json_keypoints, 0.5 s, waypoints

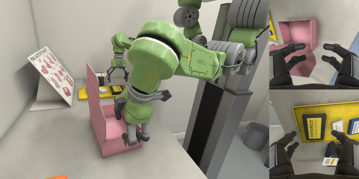R 455 -283 95, 0 -14 -99, 100 4 0, 97, tips 19 -57 147, 18 56 147, -18 56 147, -18 -57 147. L 516 300 151, 6 -43 -90, -14 89 -43, 43, tips 19 30 130, 18 -29 130, -18 -29 131, -18 29 131. Base. Camera 598 630 410, -26 -89 -39, -97 25 7
{"right": {"points": [454.5, -266.7, 213.5, 396.8, -285.7, 94.7, 513.3, -280.5, 94.5], "thumb": [18.9, -56.5, 146.9], "index": [18.4, 56.0, 146.7], "middle": [-18.4, 56.4, 146.9], "ring": [-18.4, -56.6, 146.9]}, "left": {"points": [508.6, 350.8, 258.9, 511.3, 327.6, 137.0, 520.4, 271.6, 164.1], "thumb": [18.5, 29.6, 130.5], "index": [18.4, -29.3, 130.2], "middle": [-18.4, -29.2, 130.7], "ring": [-18.4, 29.0, 130.7]}, "base": [0.0, 0.0, 0.000]}

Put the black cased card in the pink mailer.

{"right": {"points": [455.9, -268.7, 138.4, 397.2, -288.1, 19.7, 515.4, -282.6, 19.4], "thumb": [18.9, -57.5, 146.9], "index": [18.4, 56.4, 146.6], "middle": [-18.4, 56.7, 146.9], "ring": [-18.4, -56.9, 146.9]}, "left": {"points": [508.7, 350.9, 259.0, 511.5, 327.5, 137.2, 520.5, 271.8, 164.2], "thumb": [18.5, 29.1, 130.2], "index": [18.4, -29.6, 130.3], "middle": [-18.4, -29.5, 130.2], "ring": [-18.4, 29.4, 130.1]}, "base": [0.3, 0.2, 0.000]}
